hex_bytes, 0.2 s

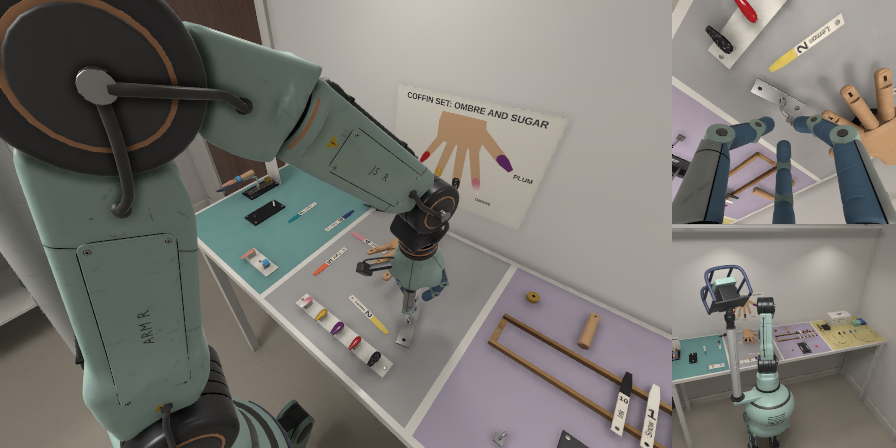R 124 500 344, 9 99 6, 42 -9 90, 26, tips 0 -21 146, 18 11 146, -18 10 146. Base. Camera 1449, -4 66 75, 100 6 0

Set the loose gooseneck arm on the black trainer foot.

80B7F988B8D786E815E4E8008327FC7D07E07EE8387E17EE800800800
